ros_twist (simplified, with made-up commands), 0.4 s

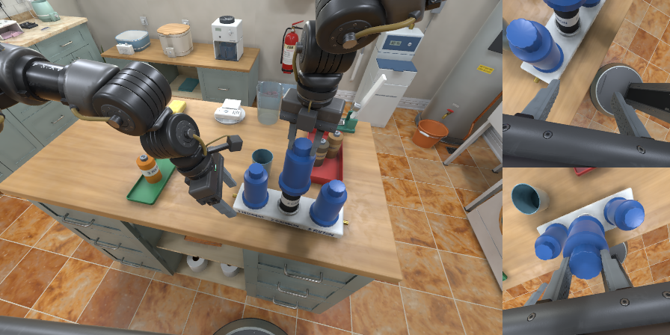R 497 -78 294, 0 0 -100, -33 -94 0, 41. L 407 80 201, 5 -42 -91, -99 -13 0, 74. Base. Head 5 49. Camera 127 7 634, 66 6 -75, 9 -100 0

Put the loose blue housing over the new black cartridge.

right_twist: {linear: {x: 0.001, y: 0.000, z: -0.172}, angular: {x: 0.00, y: 0.00, z: 0.01}}
right_gripper: {position: 0.030}
left_twist: {linear: {x: 0.000, y: 0.000, z: 0.000}, angular: {x: 0.00, y: 0.00, z: 0.00}}
left_gripper: {position: 0.074}
cmd_vel: {linear: {x: 0.000, y: 0.000}, angular: {z: 0.000}}
head: {pan: 0.00, tilt: 0.00}
